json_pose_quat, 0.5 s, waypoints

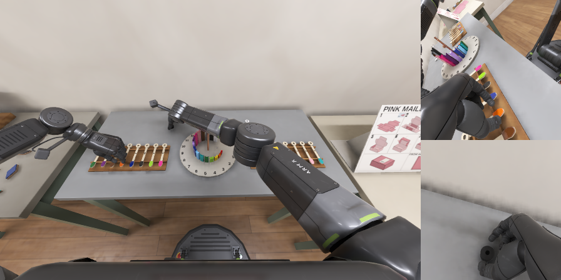R 619 208 873, 2 43 -90, 100 -7 0, 25, tips 15 19 124, 15 74 125, 6 44 74, -10 40 66, -21 39 60. L 381 371 898, 0 0 -100, 7 100 0, 9, tips 15 -30 124, 15 -64 125, 6 -44 74, -10 -40 66, -21 -39 60. Base. Head 0 49. Camera 87 4 1389, 63 0 -77, 0 -100 0
{"right": {"position": [0.619, 0.208, 0.873], "rotation": [0.153, -0.712, -0.666, -0.160], "gripper": 0.025, "thumb": [0.015, 0.019, 0.124], "index": [0.015, 0.074, 0.125], "middle": [0.006, 0.044, 0.074], "ring": [-0.010, 0.040, 0.066], "little": [-0.021, 0.039, 0.060]}, "left": {"position": [0.381, 0.371, 0.898], "rotation": [0.002, -0.033, -0.999, 0.000], "gripper": 0.009, "thumb": [0.015, -0.030, 0.124], "index": [0.015, -0.064, 0.125], "middle": [0.006, -0.044, 0.074], "ring": [-0.010, -0.040, 0.066], "little": [-0.021, -0.039, 0.060]}, "base": [0.000, 0.000, 0.000], "head": [-0.003, 0.849]}

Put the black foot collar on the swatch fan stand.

{"right": {"position": [0.620, 0.208, 0.864], "rotation": [0.152, -0.712, -0.666, -0.161], "thumb": [0.016, 0.019, 0.124], "index": [0.015, 0.075, 0.125], "middle": [0.007, 0.044, 0.074], "little": [-0.021, 0.039, 0.059]}, "left": {"position": [0.381, 0.370, 0.898], "thumb": [0.015, -0.029, 0.124], "index": [0.014, -0.064, 0.125], "ring": [-0.009, -0.040, 0.066], "little": [-0.021, -0.039, 0.059]}, "head": [-0.002, 0.846]}
